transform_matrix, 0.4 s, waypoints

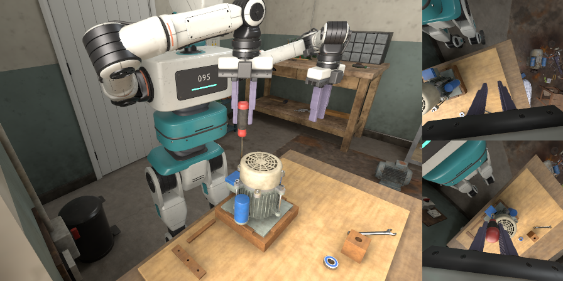R 365 -16 331, 0 0 -100, 68 73 0, 29. L 400 289 270, 0 0 -100, 0 100 0, 30. Base. Camera 808 -420 597, -73 49 -49, 57 82 -2
right matrix: -0.731 0.683 -0.002 0.365 0.683 0.731 0.001 -0.016 0.002 0.000 -1.000 0.331; gripper: 0.029
left matrix: -1.000 0.004 -0.001 0.400 0.004 1.000 0.001 0.289 0.001 0.001 -1.000 0.270; gripper: 0.030
base: 0.000 0.000 0.000

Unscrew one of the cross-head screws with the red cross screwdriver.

right matrix: -0.995 -0.100 -0.003 0.364 -0.100 0.995 0.001 -0.017 0.003 0.001 -1.000 0.329; gripper: 0.000
left matrix: -1.000 0.004 -0.002 0.400 0.004 1.000 0.001 0.289 0.002 0.001 -1.000 0.270
